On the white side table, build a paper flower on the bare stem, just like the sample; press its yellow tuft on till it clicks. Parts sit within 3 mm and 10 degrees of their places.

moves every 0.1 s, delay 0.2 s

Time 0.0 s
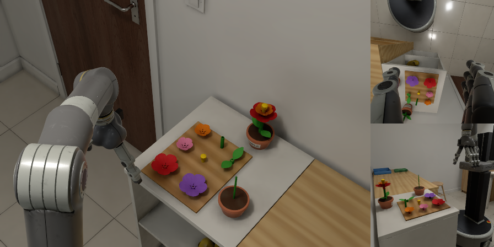C548 R447765454500600500421500561152t500408676i530590678m500590678r470590678e445657363

hold
B505500500
B518500500
B532500500
B539500500
B535500500
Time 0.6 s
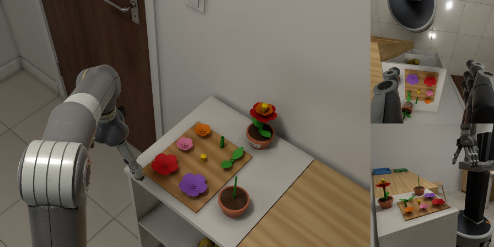C548 R449765457500600500421500561152t500408676i530590678m500590678r470590678e447657365

B521500500
hold
hold
hold
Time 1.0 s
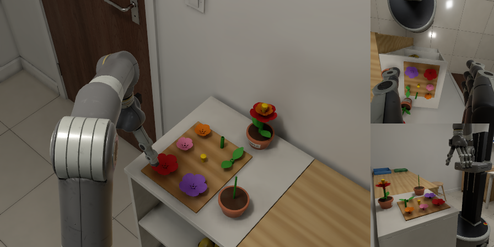C548 R458766468500600500421500561152t500408676i530590678m500590678r470590678e456657377

hold
hold
Ri500506497r500506497
Ri500517492r500517492
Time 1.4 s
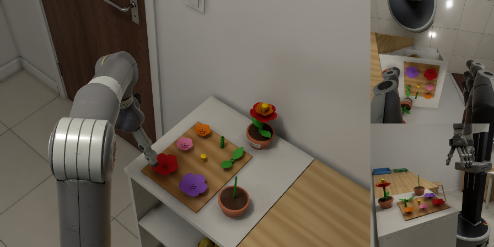C548 R457765468500600500421500561152t500408676i530590678m500590678r470590678e456657377

Ri500522488r500522488
Ri500522487r500522487
Ri500517488r500517488
Ri500512490r500512490
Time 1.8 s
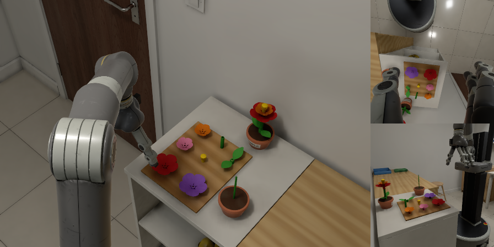C548 R457765467500600500421500561152t500407676i530612667m500590678r470612667e456657377

hold
Ri500505496r500505496
R501500500t500504500m500496500
R510501504t500512500m500488500
R521502508t500511500m500489500
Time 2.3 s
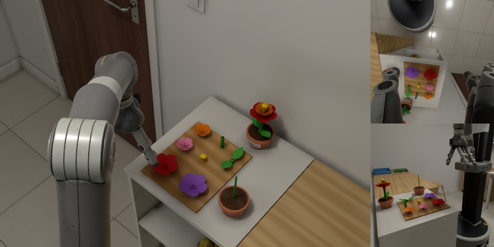C548 R457765467500600500421500561152t500408676i530623658m500589678r470623658e456657377

R533503513500501500500t500510499m500490499
R543504517500502500500t500508499m500490499
R548504519500502500500t500507500m500489500
R548504519500502500500t500507500m500488500
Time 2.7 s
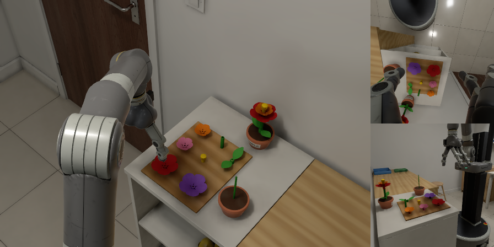C548 R468766472500600500421500562131t500421676i530625657m500575678r470625657e459659380

R548504518501502500500t500507500m500488500
R547505518501502500500t500507500m500495500
R548505519500502499500t500508499m500495500
R547505519500502499500t500508499
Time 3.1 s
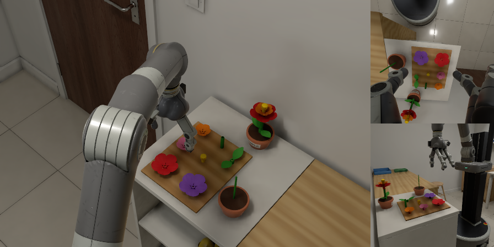C548 R492768482499600500423500564107t500430676i530625657m500560678r470625657e470667392

R544504518501502500500t500506500m500499500
R540503515i500498502m500489500r500498502
R530502511501501499500t500501500i500499500m500499500r500499500
R518502507t500503500
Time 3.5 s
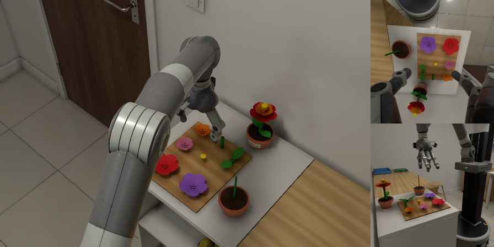C548 R510770489499600500425500566098t500437676i530625657m500558678r470625657e477674399

R507501503t500503500i500501499r500501499
Ri500505496r500505496
R500499500i500505496r500505496
R499499500500500500500
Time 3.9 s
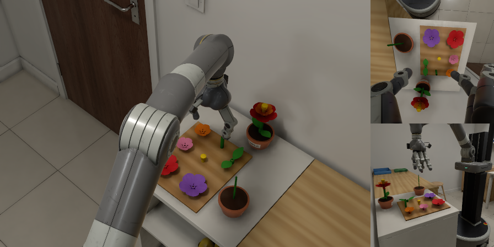C548 R517771492500600500426500567094t500439676i530621661m500557678r470621661e481679403

hold
R500500500
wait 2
R506507503t500508500m500491500
R512516505t500512500m500488500
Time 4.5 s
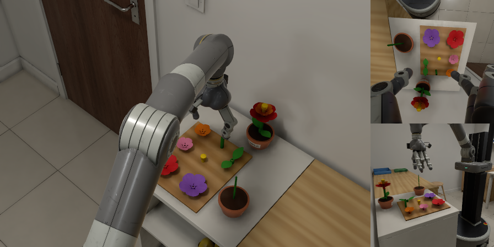C548 R517771492500600500426500567094t500440676i530623658m500557678r470623658e481678403

R519528508501499500500m500488500
R524535511502498499500t500510500m500488500
R526539511503497498500t500511500m500488500
R525541510503497498500t500511500m500488500
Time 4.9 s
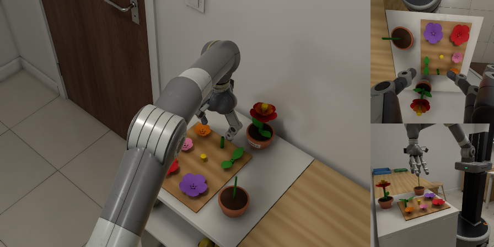C548 R524782496500600501425500566069t500451676i530623658m500543678r470623658e486686408

R522543509503497499500t500512500m500488500
R519544508504497499500t500512500m500488500
R514542506503498498500t500513500m500495500
R509537504502499498500t500506500m500496500
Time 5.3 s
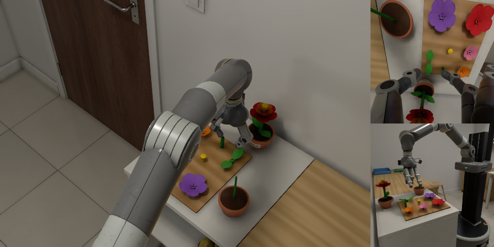C548 R533798500501600504422498563045t500462676i530623658m500530678r470623658e492695412

R505528502502499499500t500506500m500498500
R503518501t500504498i500501499m500493498r500501499
R501507500t500503500m500499500
R500502500t500501500i500502498r500502498
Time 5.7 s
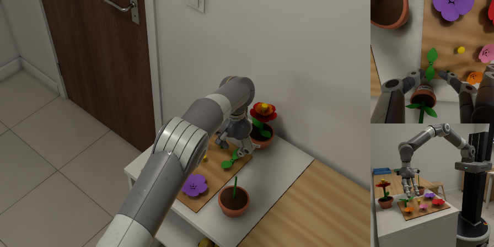C548 R537814501502600506421498561028t500473676i530623658m500524678r470623658e496704416

hold
hold
Ri500503497r500503497
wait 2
R500507499t500501500i500502498m500498500r500502498
R500515499t500504499i500499500m500494498r500499500
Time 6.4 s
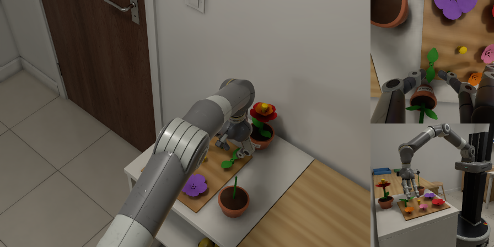C548 R537814502503600507421498561027t500474676i530622659m500524678r470622659e497704416

R500522499t500501500i500502498m500499500r500502498
R500523500t500504499i500502498m500495499r500502498
R500519500t500502500i500506495m500500501r500506495
R500513500i500504496m500498500r500504496
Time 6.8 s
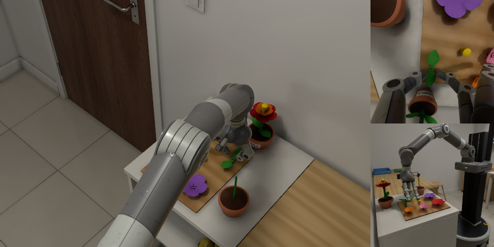C548 R537820501503600507421498561022t500476675i530619662m500520677r470619662e497707417

R500506499i500505496m500501501r500505496
Rt500501500i500502498m500496499r500502498
R500500500t500503499i500499501m500494498r500499501
Rt500503500i500504497m500497500r500504497
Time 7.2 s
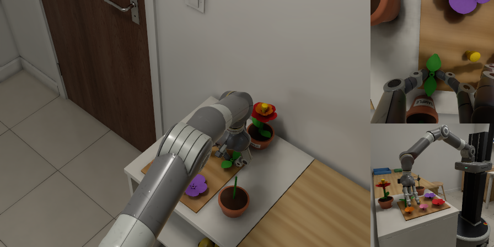C548 R537826501503600507421498561019t500477675i530621660m500520678r470621660e498710418

Rt500503501m500498501
Rt500500501m500503501
Rt500501500i500502498m500498499r500502498
Rt500502499i500497502m500495498r500497502
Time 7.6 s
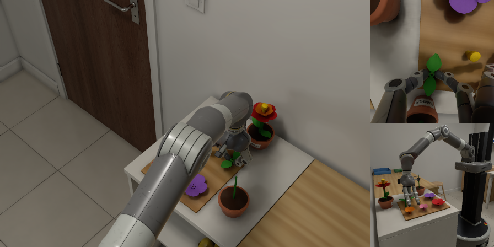C548 R537826501503600507421498561013t500480676i530623659m500516678r470623659e498710418

Rt500504499i500494505m500493498r500494505
Ri500494505r500494505
Ri500497502r500497502
Ri500498501r500498501
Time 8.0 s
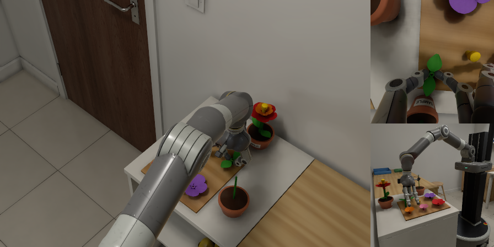C548 R537826501503600507421498561011t500480676i530617664m500515677r470617664e498710418

R500499500
R500490500i500496503r500496503
R500478500i500494504r500494504
R500463498
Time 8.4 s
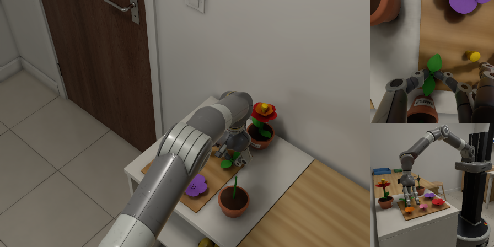C548 R537826501503600507421498561011t500481676i530613667m500514677r470613667e498710418

R500452496i500498501r500498501
R500447493t500504499i500498501r500498501
R499447489
R498448482
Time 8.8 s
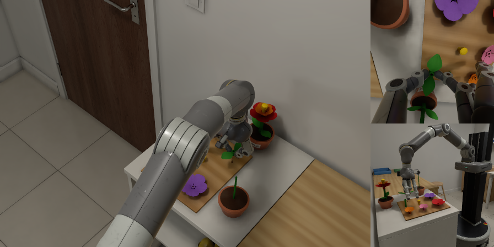C548 R537811500503600507421498561011t500481676i530607670m500514677r470607670e496701414

R498451475i500498501r500498501
R498458466
R497466459
R497477452i500498501r500498501
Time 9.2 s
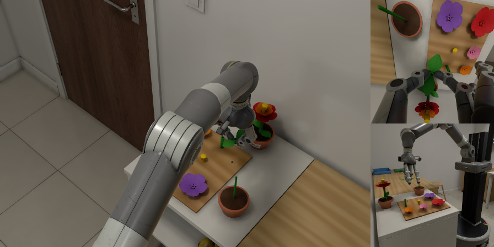C548 R537788493503600508421498561011t500481676i530606671m500515677r470606671e492686404

R496487448
R497497448
R497503454
R498508468
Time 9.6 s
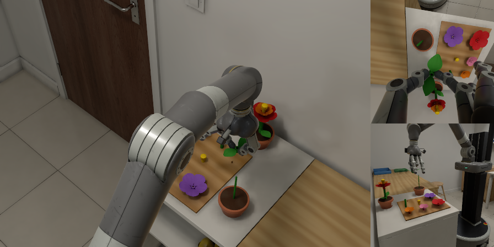C548 R536778472503600508421498561011t500481676i530603672m500515677r470603672e487671388

R499511483
R499508493
hold
R500499500499500500500
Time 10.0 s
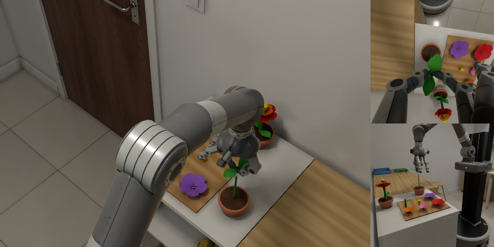C548 R535781457503600507421498561011t500481676i530603672m500515677r470603672e484666380

R500500500
hold
hold
hold
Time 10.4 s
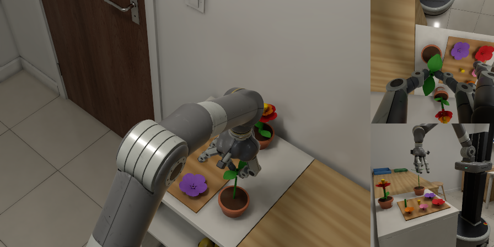C548 R535781457503600507421498561011t500481676i530603672m500515677r470603672e484666380

R500505500
R500511499499500499500
R500512499
R500510500
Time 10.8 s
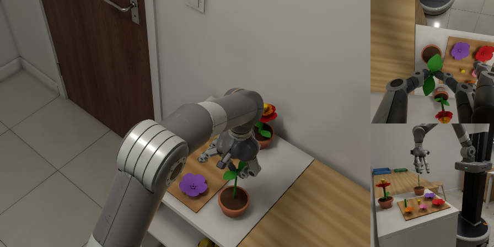C548 R535782457503600506421498561011t500481676i530603672m500515677r470603672e485666380

R500510500
R500512500
R500514500
R500517500
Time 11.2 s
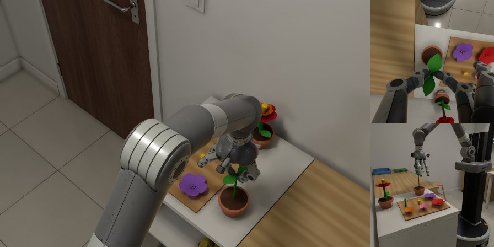C548 R535787457504600505421499561011t500481676i530603672m500515677r470603672e486667382

R500521500
R500525500
R500529500
R500530500
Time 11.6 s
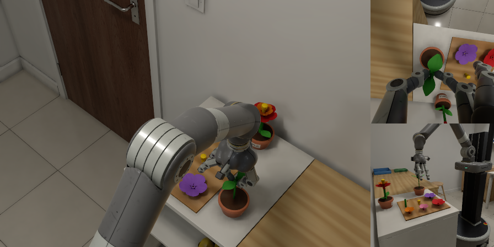C548 R535795457504600505421499561011t500481676i530603672m500515677r470603672e488670385

R499528500
R499525500
R500518500
R500512500
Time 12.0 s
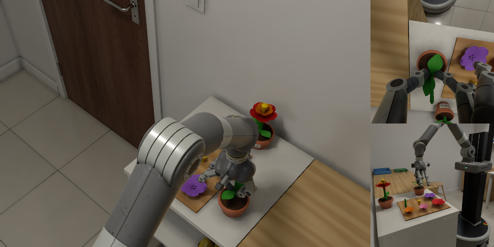C548 R535808457503600505421500561010t500481676i530603672m500515677r470603672e493675389

hold
R500501500
hold
hold
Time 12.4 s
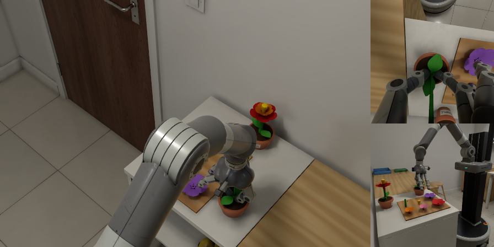C548 R534814457504600505421500561011t500481676i530603672m500515677r470603672e494677391

Rt500502499m500497499
Rt500499500m500499500
Rt500498500m500502500
Rt500497500m500503500
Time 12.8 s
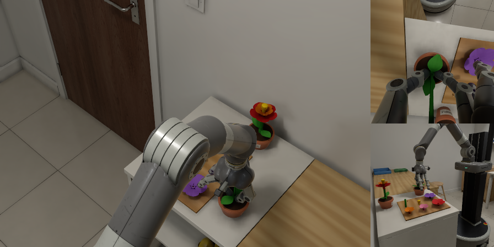C548 R535814457504600506421499561011t500481676i530603672m500515677r470603672e494677391

Rt500496500m500504500
Rt500496500i500506496m500505500r500506496
Ri500513491m500504500r500513491
Ri500515490r500515490
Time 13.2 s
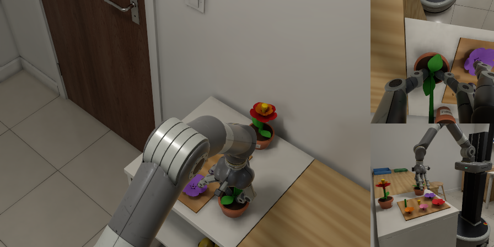C548 R535814457504600506421499561017t500478676i530603672m500518678r470603672e494677391

Ri500512491m500502501r500512491
Ri500509493r500509493
Ri500506495r500506495
Ri500504497r500504497
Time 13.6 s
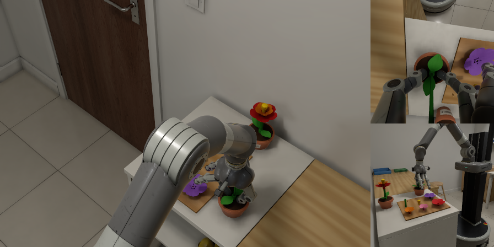C548 R535814457504600506421499561023t500475676i530618662m500522678r470618662e494677391

hold
Ri500501499r500501499
hold
R500495499
R500484499
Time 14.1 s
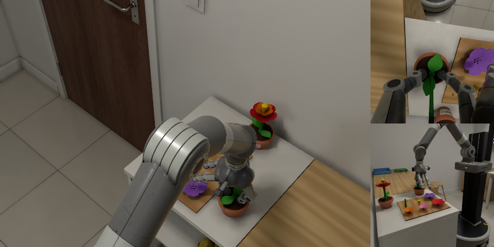C548 R535814457504600506421499561024t500475676i530624657m500523678r470624657e494677391

R500470500
R500456500e483482486
R500449501
R499447504
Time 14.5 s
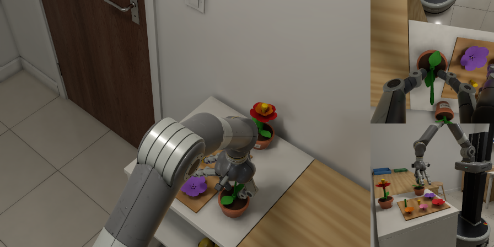C548 R535801457504600506421499561024t500475676i530625657m500523678r470625657e490672387

R499457516
R498475534500500501500
R497493548
R497503553501499502500
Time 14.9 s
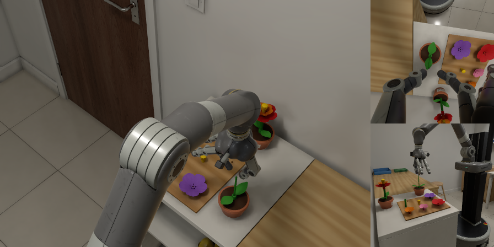C548 R534783462504600507421499561024t500475676i530625657m500523678r470625657e485668383

R497507553
R497510552502499501500
R497514552502499501500
R497517550502499501500
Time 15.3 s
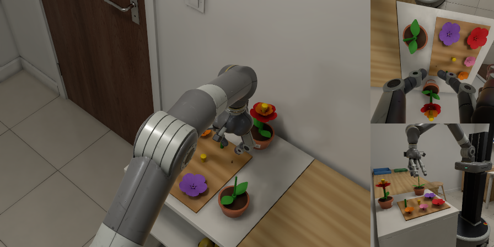C548 R532785485501600507420497560024t500475676i530625657m500523678r470625657e489678396

R497521548502499501500
R498527545502499501500
R498533538
R499538528502500500500
